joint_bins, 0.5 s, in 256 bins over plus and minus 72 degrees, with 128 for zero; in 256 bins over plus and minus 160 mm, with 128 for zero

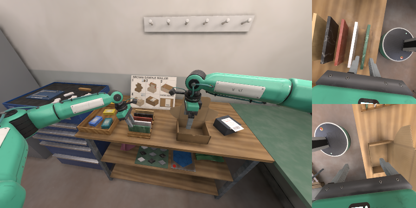R joints 107 29 -98 101 -75 88 -21, 561 -84 228, 0 0 -100, 100 2 0, 96. L joints 84 53 -88 97 101 -74 132, 607 246 104, -1 -34 -94, -100 -1 1, 30. Torso joints 634. Base. Camera 143 14 593, 82 13 -56, 15 -99 0

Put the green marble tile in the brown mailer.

128 128 128 128 128 128 128 223 124 127 125 127 125 134 126 70 129 128 128 128
